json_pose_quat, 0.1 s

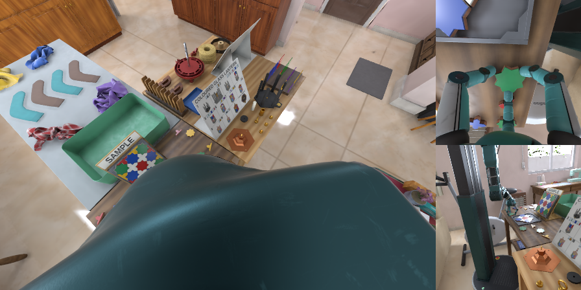R 115 256 16, 0 0 -100, -100 -3 0, 51, tips 0 -35 152, 28 16 152, -30 17 152. Base. Camera 84 -24 850, 37 -16 -91, -40 -92 0
{"arm": {"position": [0.115, 0.256, 0.016], "rotation": [0.000, 0.718, -0.696, 0.000], "gripper": 0.051, "thumb": [0.000, -0.035, 0.152], "index": [0.028, 0.016, 0.152], "middle": [-0.030, 0.017, 0.152]}, "base": [0.000, 0.000, 0.000]}

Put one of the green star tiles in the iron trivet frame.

{"arm": {"position": [0.115, 0.257, 0.015], "gripper": 0.034, "thumb": [0.000, -0.023, 0.149], "index": [0.017, 0.009, 0.147], "middle": [-0.015, 0.008, 0.147]}}
